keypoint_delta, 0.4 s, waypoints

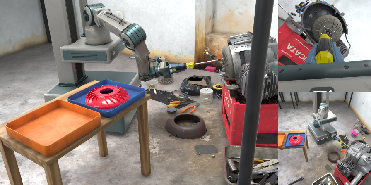R 213 580 1586, 98 -18 -12, -22 -79 -57, 31. Base. Camera 952, -2 42 91, 100 6 0

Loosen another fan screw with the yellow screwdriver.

R498501502494461512505535488 B500500500
